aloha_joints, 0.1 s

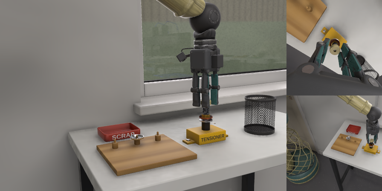R joints 121 19 -32 64 21 -58 67, 825 -693 1055, 0 -1 -100, 94 -34 1, 37. Torso joints 736. Base. Camera -2 -852 1222, 90 39 -18, 39 -92 -4
[2.113, 0.324, -0.552, 1.118, 0.362, -1.014, 1.163, 0.33, 0.736, 0.000, 0.000, 0.000]

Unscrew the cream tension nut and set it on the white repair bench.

[2.075, 0.278, -0.638, 1.109, 0.486, -1.049, 1.581, 0.33, 0.736, 0.000, 0.000, 0.000]
